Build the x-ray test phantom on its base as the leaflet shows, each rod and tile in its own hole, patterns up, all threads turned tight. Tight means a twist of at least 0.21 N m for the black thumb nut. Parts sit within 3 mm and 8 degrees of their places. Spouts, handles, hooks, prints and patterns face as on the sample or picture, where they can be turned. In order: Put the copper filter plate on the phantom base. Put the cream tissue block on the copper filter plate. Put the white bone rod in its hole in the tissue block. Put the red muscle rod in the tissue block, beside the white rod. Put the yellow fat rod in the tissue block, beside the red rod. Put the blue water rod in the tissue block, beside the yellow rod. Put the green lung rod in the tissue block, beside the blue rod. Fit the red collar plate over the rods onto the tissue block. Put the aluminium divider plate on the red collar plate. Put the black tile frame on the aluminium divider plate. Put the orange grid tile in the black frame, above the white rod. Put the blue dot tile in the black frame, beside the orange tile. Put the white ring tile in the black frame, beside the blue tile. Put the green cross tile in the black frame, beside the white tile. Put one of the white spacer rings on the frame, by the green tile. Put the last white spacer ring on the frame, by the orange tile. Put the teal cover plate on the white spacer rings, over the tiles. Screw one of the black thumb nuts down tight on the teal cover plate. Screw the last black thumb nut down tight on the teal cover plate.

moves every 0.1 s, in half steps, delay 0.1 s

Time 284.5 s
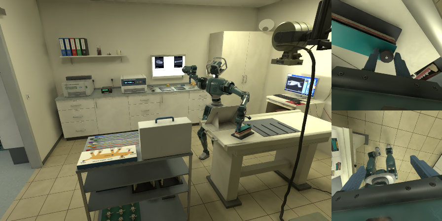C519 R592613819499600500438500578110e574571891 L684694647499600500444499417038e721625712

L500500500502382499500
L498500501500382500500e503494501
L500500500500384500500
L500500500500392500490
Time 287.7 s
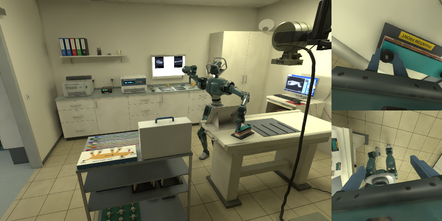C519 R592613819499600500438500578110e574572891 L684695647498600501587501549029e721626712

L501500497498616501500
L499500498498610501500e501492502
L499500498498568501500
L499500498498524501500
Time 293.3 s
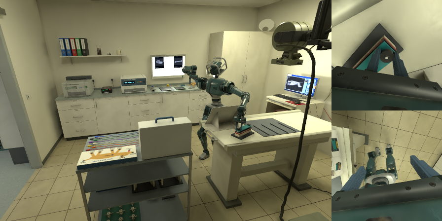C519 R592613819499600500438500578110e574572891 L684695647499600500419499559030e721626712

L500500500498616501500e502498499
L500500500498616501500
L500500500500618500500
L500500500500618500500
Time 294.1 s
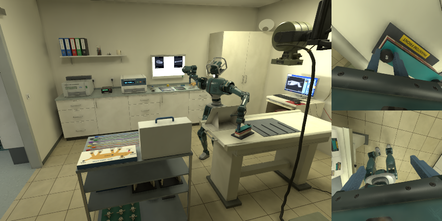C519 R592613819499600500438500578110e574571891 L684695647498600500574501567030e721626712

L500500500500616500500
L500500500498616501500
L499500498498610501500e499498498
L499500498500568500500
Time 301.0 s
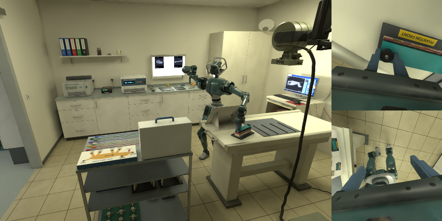C519 R592613819499600500438500578110e574571891 L684695647498600501591501541031e721626712

L500500500498588501500
L500500500498556501500
L500500500498542501500
L500500500500494500500
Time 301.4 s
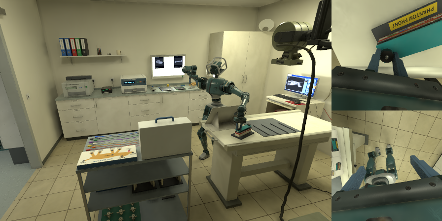C519 R592613819499600500438500578110e574571891 L684695647499600501600501492029e721626712

hold
hold
hold
hold
L500500500500496500511
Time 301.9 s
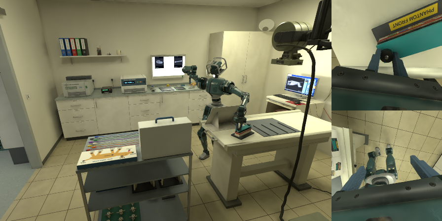C519 R592613819499600500438500578110e574571891 L684695647499600501600501500029e721626712

hold
hold
L500500500500500500500
L501498502
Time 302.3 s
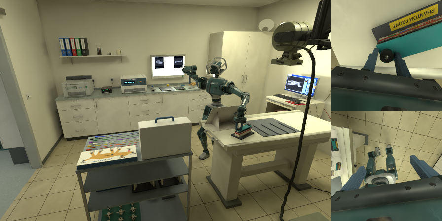C519 R592613819499600500438500578110e574571891 L684695647499600501600501502040e721626712

L501482506
L503462514
L505442534
L507430553
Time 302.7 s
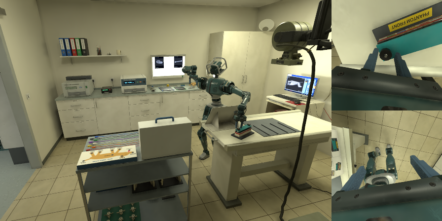C519 R592613819499600500438500578110e574571891 L685688651499600501600501502040e727623713

L509424566
L508424573
L508426573
L510432568
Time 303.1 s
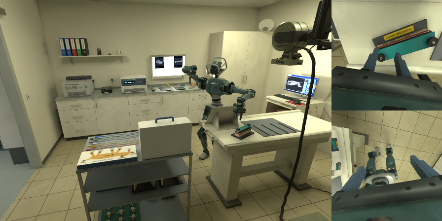C519 R592613819499600500438500578110e574571891 L687671666499600500600501502040e741620719

L509448552
L503466535
L501484518
hold
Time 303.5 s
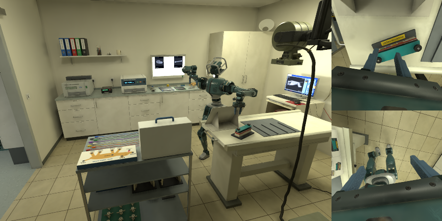C519 R592613819499600500438500578110e574571891 L688663674499600500600501502040e746619722

hold
hold
hold
hold
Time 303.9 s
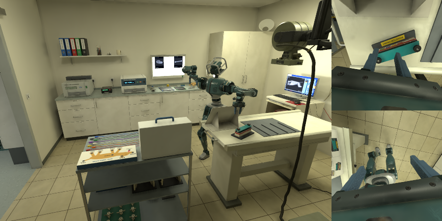C519 R592613819499600500438500578110e574571891 L688663674499600501600501502040e746619722

hold
hold
hold
hold
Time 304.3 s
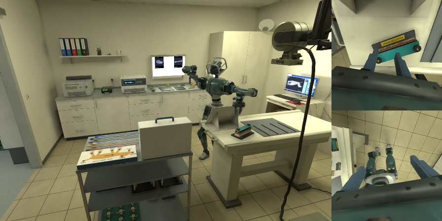C519 R592613819499600500438500578110e574571891 L688663674499600501600501502040e746619722

done
